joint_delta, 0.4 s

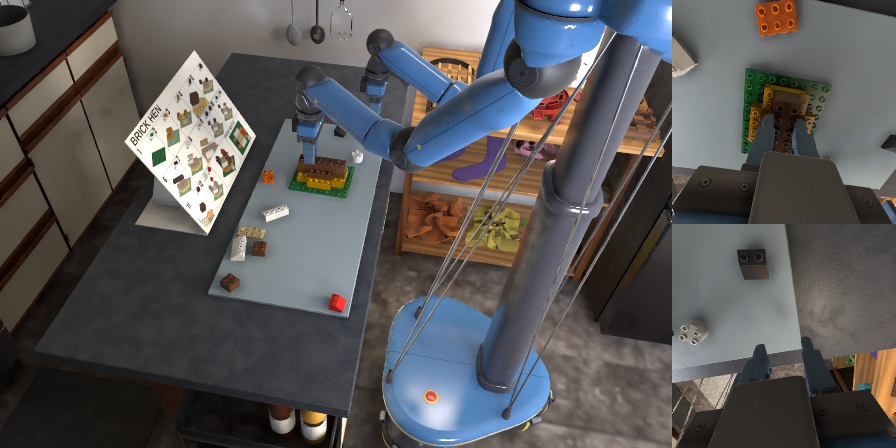R joints 20 -4 117 0 -113 -20, 380 -323 989, 0 -1 -100, 0 -100 1, 41. L joints -35 31 70 0 -101 33, 519 -88 994, 1 0 -100, -2 -100 0, 25. Torso joints 821. Base. Camera 251 1058 1910, 12 -70 -71, -98 -19 2

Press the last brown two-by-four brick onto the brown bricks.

R500499506500497500500 L500494520501485500476 T499 B500500500
